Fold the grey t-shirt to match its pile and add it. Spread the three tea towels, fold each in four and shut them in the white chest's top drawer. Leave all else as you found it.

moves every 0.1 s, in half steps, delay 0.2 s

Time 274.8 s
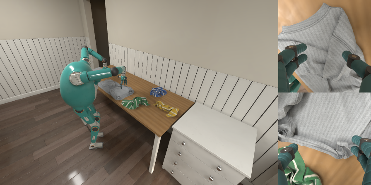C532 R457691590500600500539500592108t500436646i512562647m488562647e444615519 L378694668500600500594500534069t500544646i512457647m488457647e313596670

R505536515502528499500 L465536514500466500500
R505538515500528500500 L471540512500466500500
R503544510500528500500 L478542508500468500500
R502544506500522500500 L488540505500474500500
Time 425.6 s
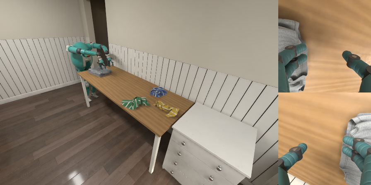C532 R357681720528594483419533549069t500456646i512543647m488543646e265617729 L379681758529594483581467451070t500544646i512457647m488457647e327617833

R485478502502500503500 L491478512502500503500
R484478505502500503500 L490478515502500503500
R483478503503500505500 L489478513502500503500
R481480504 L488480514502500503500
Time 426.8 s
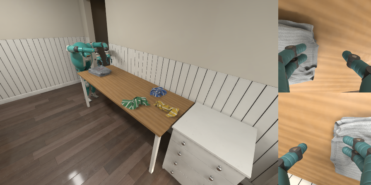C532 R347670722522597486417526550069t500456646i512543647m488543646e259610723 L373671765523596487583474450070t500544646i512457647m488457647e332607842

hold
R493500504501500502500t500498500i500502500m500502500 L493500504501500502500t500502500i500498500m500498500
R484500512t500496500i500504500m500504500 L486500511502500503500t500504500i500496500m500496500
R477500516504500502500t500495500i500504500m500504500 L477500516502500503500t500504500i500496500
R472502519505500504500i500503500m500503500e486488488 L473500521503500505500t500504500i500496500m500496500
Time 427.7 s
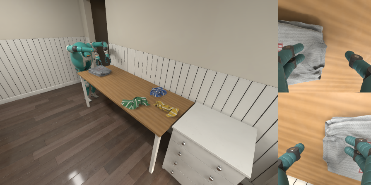C532 R338671728518598489416521550083t500449646i512549647m488549646e254607718 L365671771518598489584479450083t500551646i512450647m488450647e334604850

R467506522503500505500t500494500i500506500m500506500 L468506524504500507500t500506500i500494500m500494500
R467506522503500505500t500498500i500502500m500502500 L467506522504500507500t500503500i500497500m500497500
R467506522504500507500t500493500i500507500m500507500 L468508524503500505500t500507500i500493500m500493500
R467508522504500507500t500498500i500502500m500502500 L467508522503500505500t500503500i500497500m500497500e503488517
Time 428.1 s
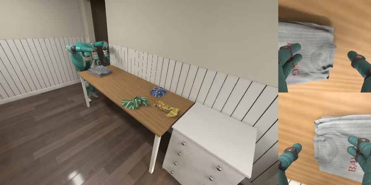C532 R331672733514599491416517551093t500444646i512555647m488554646e251607715 L357672777513599491585484449094t500556646i512445647m488445647e336603855

R467508522504500507500t500492500i500508500m500508500 L468508524504500507500t500507500i500493500m500493500
R466508520505500504500t500498500i500502500m500503500e486494492 L467506522504500507500t500503500i500497500m500497500
R467510522505500504500t500493500i500507500m500507500e486492492 L468508524503500505500t500506500i500494500m500494500
R467508522503500505500t500498500i500503500m500502500 L467510522503500505500t500503499i500497499m500497499
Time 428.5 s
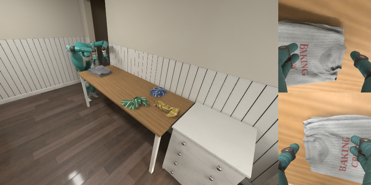C532 R323674738510599494415511551106t500438646i512560647m488561647e248606713 L350674782509599494585489449107t500563646i512439647m488439647e336601859

R463514524503500505500t500495500i500506500m500505500 L464514526503500505500t500504499i500495499m500495499
R460512523502500503500t500498500i500503500m500503500 L463510524502500503500t500503500i500497500
R459514524502500503500t500496500i500504500m500505500 L461514525502500503500t500504500i500496500m500496500
R459518524503500505500 L460518526503500505500t500502500i500498500
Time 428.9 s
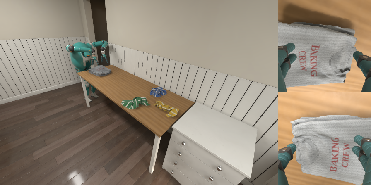C532 R315676743507600496415508551116t500433646i512566647m488566647e245606711 L342676787506600496585492449116t500567645i512434646m488434647e337600863

R460520523t500497500i500503500m500503500 L460520526t500503500i500497500m500497500
R462520522502500503500t500497500i500503500m500503500 L463520524502500503500m500497500
R466520520503500505500t500497500 L467522522503500505500t500503500i500497500
R469522518503500505500t500497500i500503500m500503500 L470522520503500505500t500503500i500497500m500498500
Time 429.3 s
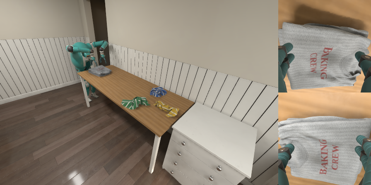C532 R308680748505600498415506552123t500430646i512569647m488569647e242607709 L334679792504600497586495449123t500570645i512431646m488431646e338601866

R474524515502500503500 L475524517502500503500m500498500
R479526512502500503500t500498500i500502500m500502500 L479526512502502503500t500502500i500498500m500497500
R485528509502500503500e503508501 L486528508502500503500
R491528505502500503500t500499500 L491528505502500503500
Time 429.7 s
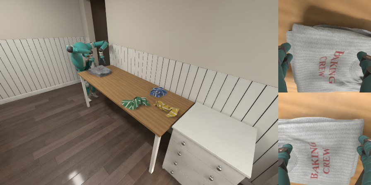C532 R301685752502600500414502552126t500426646i512573647m488573646e241609708 L328685797501600499585499448126t500574645i512427646m488427646e339603868

R497530502 L495530503
R498536501 L497536502
R499540503 L498540501
R499542503 L498542501
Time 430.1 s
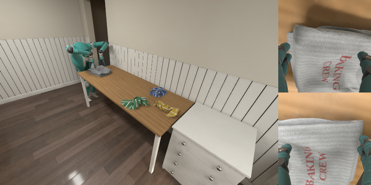C532 R299691752500600500414500552126t500425646i512574647m488574646e241611708 L326691797499600500585500448126t500575645i512426646m488425646e339606867

R498540501 L500540500
R497536499 L500536500
R498530501 L498530501
R500522500 L500522500e499506491
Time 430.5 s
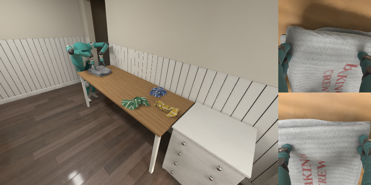C532 R299701753500600501414500552126t500425646i512574647m488574646e243618708 L326701798499600500585500448126t500575645i512426646m488425646e340612865

R500512500 L500512500
R500504500 L500504500
hold
Lm500501500
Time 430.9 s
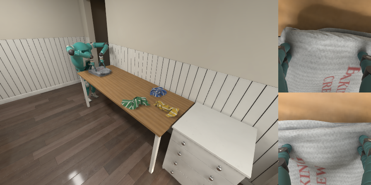C532 R299704753500600501414500552126t500425646i512574647m488574646e243619708 L326704798499600500585500448126t500575645i512426646m488425646e340613864

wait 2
R500502500 L500502500t500500501
R500504500 Lm500500501
L500504500
R500504500i500501500
L500504500
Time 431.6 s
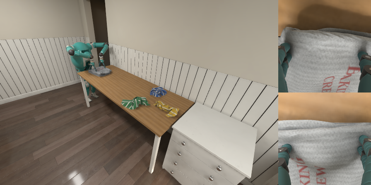C532 R299704753500600501414500552126t500425646i512574647m488574646e243620708 L326704798499600500585500448126t500575646i512426646m488426646e340613864

R500504500
L500504500m500501500
R500504500
Li500500501
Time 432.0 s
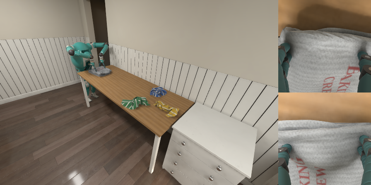C532 R299705753500600501414500552126t500425646i512575647m488574646e243620708 L326704798499600500585500448126t500575646i512426646m488426647e340613864

Ri500499500 L500504500t500500499
R500504500
Lm500501500
Rm500500501 L501504502
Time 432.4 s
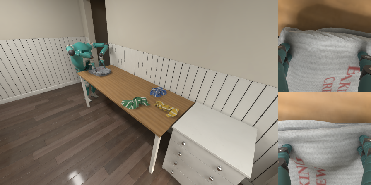C532 R299705753500600501414500552126t500425646i512574647m488574646e244620708 L326705798499600500585500448126t500575645i512425647m488426647e340613864

Li500501500
R502504499
L500504500
Ri500499500 Lt500499501
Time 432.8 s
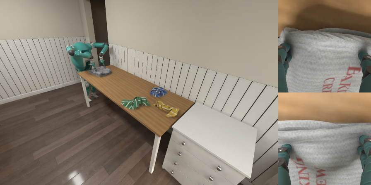C532 R299705753500600501414499552126t500425646i512574646m488574647e244620709 L326705798499600500585500448126t500576645i512426647m488426646e340613864

Rt500500499m500499500
R499504498 Lt500498501
L502504499
Rm500499500 Li500501500
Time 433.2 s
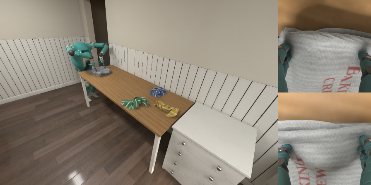C532 R299705753500600501414499552126t500425645i512574646m488574647e244621708 L326705798499600500585500448126t500575645i512426647m488426646e340614864

R500504500 L500504500
Rt500500501
hold
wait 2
Ri500499501 Lm500501501
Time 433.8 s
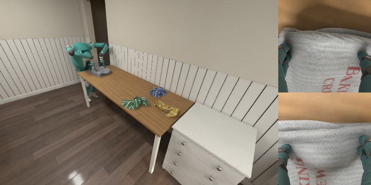C532 R299706753500600501414499552126t500425645i512574646m488574646e244621708 L326705798499600500585500448126t500575645i512426646m488426646e340614864

hold
R500496500m500498500 L501496502
R500484500 L499486503m500502501
R500472500 L498472501502500499500t500500501
R500462500 L500462500
R499454498497500499500m500501500 L500454500t500501500m500500499
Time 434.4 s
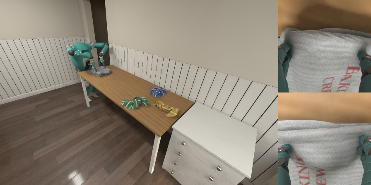C532 R299704753500600501414499552126t500425645i512573647m488573646e243620708 L326704798499600500585501448126t500575646i512426646m488426647e340613864

R499450498i500501500 L500452500t500500499i500499500
R502450499 L503450501
R502452496 L504452502m500499500
R500452493 L505452501i500501500
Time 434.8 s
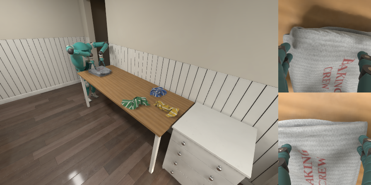C532 R299695753500600499414501552126t500425646i512574647m488573646e242615708 L326695798500600500585500448126t500575646i512426647m488427647e339608866

R500450493 L508452502i500501500
R501452490e487470498 L510452506
R502454487e488470500 L512452505
R502452485 L515452505
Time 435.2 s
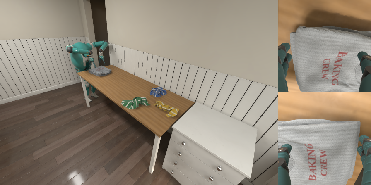C532 R299684751500600499414501552126t500425646i512574647m488574646e240609707 L327684798500600500585500448126t500575645i512426647m488426647e339602869

R503454482 L517454506
R504454479 L520454507
R503454477 L520454507
R503454477 L523454507
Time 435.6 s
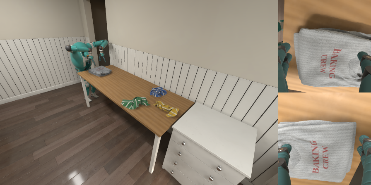C532 R300672747500600499414501552126t500425646i512574647m488574646e236603707 L331672800500600500586500448126t500575645i512426646m488426647e337596873

R505454476 L523454507e493476511
R504456475 L525456506
R503464477 L523462507
R503472482 L517470506
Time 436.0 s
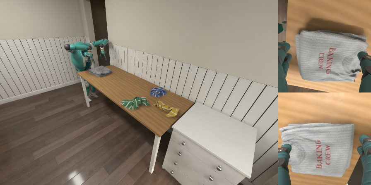C532 R301662742500600499414501552126t500425646i512574647m488574646e234599707 L336662801500600500586500448126t500575645i512426646m488426647e336592875

R502478485 L515478505
R501486490 L509488504
R501496497502500499500
R500500500 L500500500
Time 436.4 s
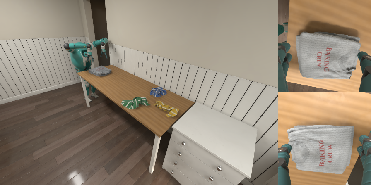C532 R301656739500600499414501552126t500425646i512574647m488574646e233597707 L339656802500600501586500448126t500575645i512426646m488426647e336590877

hold
hold
B499498501
B495495504
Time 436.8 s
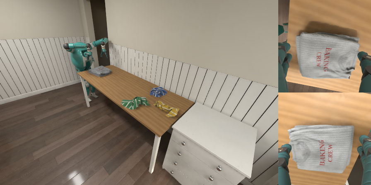C532 R301656738501600500414501552126t500425646i512574647m488574646e232597706 L340656802500600501586500448126t500575645i512426646m488426647e336590877

B491490507
B486485510
B482480513
B479476516
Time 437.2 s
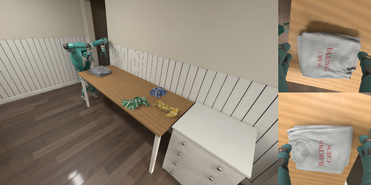C532 R299656738500600500414500550126t500425646i512574647m488574646e231597706 L337656803500600501586501450126t500575645i512426646m488426647e332590877

B476472519
B473469521
B471467522
B469465524
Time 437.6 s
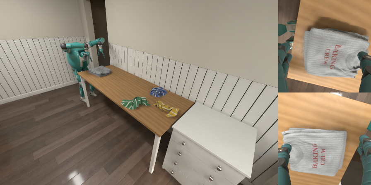C532 R288656737500600500411500545126t500425646i512574647m488574646e222597700 L322656804500600501589501455126t500575645i512426646m488426647e312590878

B468463525
B467462526
B468462525
B468462525
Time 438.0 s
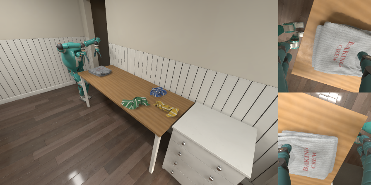C532 R275656735501600500408501538126t500425646i512574647m488574646e212597694 L304656805500600500592500462126t500575645i512426646m488426647e288590877

B469464524
B470466523
B472468522
B475471520
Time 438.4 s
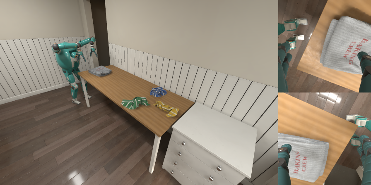C532 R262656732501600500405501531126t500425646i512574647m488574646e202597686 L286656803500600501595500468126t500575645i512426646m488426647e265590875

B478475517
B482479514
B485483511
B489488508
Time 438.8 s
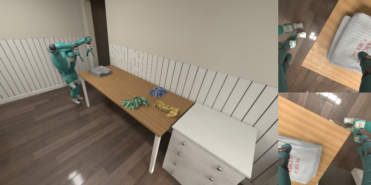C532 R254656730501600500404501527126t500425646i512574647m488574646e197597681 L274656802500600501596500473126t500575645i512426646m488426647e252590873

B493493505
hold
B500498502
B501495504
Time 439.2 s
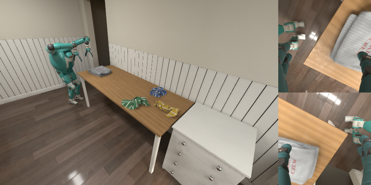C532 R250656728501600500403501525126t500425646i512574647m488574646e193597678 L268656801500600501597500475126t500575645i512426646m488426647e243590871

B501491506
B501487508
B501483511
B501480513
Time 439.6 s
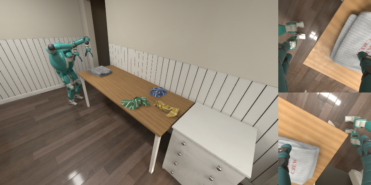C532 R251656727501600500403501523126t500425646i512574647m488574646e195597675 L268656800500600500597500477126t500575645i512426646m488426647e242590869

B501478515
B502476517
B502473519
B502470521
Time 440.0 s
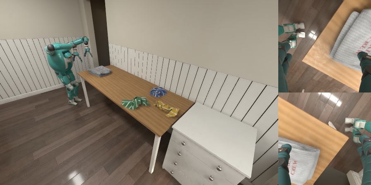C532 R252656723501600500402501519126t500425646i512574647m488574646e198597670 L267656796500600500598500481126t500575645i512426646m488426647e238590865

B503467523
B503466524
B503465524
B503463525
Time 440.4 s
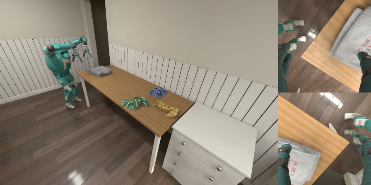C532 R255656715501600500401501512126t500425646i512574647m488574646e205597658 L264656790500600500599500488126t500575645i512426646m488426647e230590856

B503462526
B503461527
B504461527
B504461527
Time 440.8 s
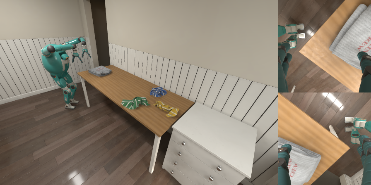C532 R259656707501600500400501504126t500425646i512574647m488574646e214597647 L262656782500600500600500496126t500575645i512426646m488426647e223590846

B503461527
B503462526
B503463525
B503464525
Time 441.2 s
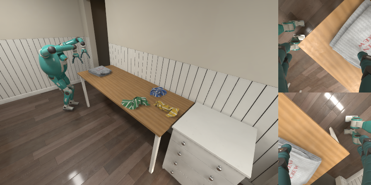C532 R263656700501600500400501496126t500425646i512574647m488574646e223597635 L260656775500600500600500504126t500575645i512426646m488426647e216590834

B503466524
B503468522
B502470521
B502473519
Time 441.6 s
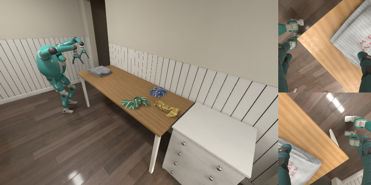C532 R268656693501600500401501489126t500425646i512574647m488574646e233597626 L260656768500600500599500511126t500575645i512426646m488426647e211590824

B502475517
B502478515
B501481513
B501484511
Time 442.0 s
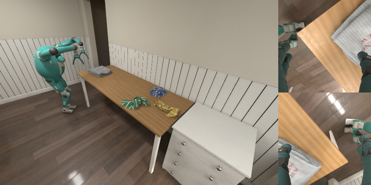C532 R271656689501600500401501484126t500425646i512574647m488574646e238597621 L259656763500600500599500516126t500575645i512426646m488426647e208590818

B501487509
B501491507
B500494504
hold
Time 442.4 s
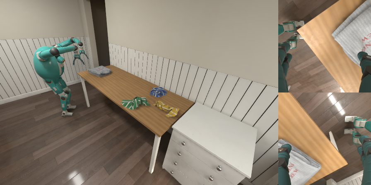C532 R273656686501600500402501481126t500425646i512574647m488574646e244597617 L259656760500600500598500519126t500575645i512426646m488426647e206590812

B500499500
B501499500
B501497501
B502496501
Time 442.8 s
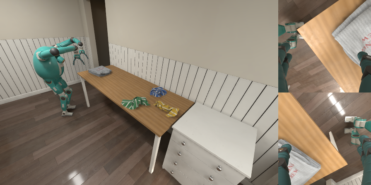C532 R273656686501600500402501481126t500425646i512574647m488574646e244597616 L259656760500600500598500519126t500575645i512426646m488426647e206590811

B502494502
B502493502
B502492502
B503491502
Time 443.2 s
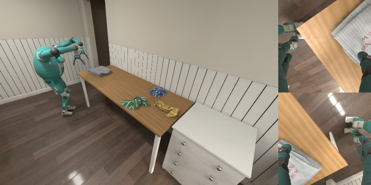C532 R275656684501600500402501480126t500425646i512574647m488574646e246597614 L260656758499600500598500520126t500575645i512426646m488426647e207590810

B504490503
B504489503
B504488503
B505486503
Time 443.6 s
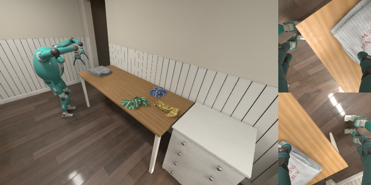C532 R277656682501600500402501479126t500425646i512574647m488574646e248597612 L262656755500600500598500521126t500575645i512426646m488426647e208590807

B505485504
B505484504
B506483504
B506482505
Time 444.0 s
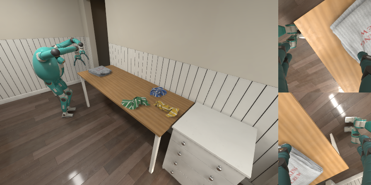C532 R281656678501600500402501478126t500425646i512574647m488574646e252597608 L264656751500600500598500522126t500575645i512426646m488426647e210590802

B506481505
B507480505
B508479505
B508478506
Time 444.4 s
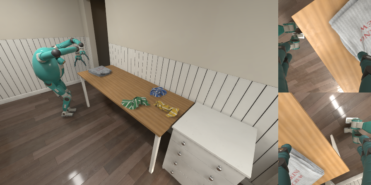C532 R286656671501600500403501477126t500425646i512574647m488574646e259597600 L268656744500600500597500523126t500575645i512426646m488426647e214590794

B508477506
B508476507
B508475507
B509474507
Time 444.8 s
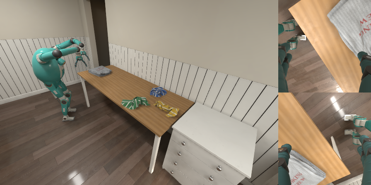C532 R292656665501600500403501475126t500425646i512574647m488574646e266597593 L273656737499600500597500525126t500575645i512426646m488426647e217590786

B510473507
B510472507
B510471507
B510470507
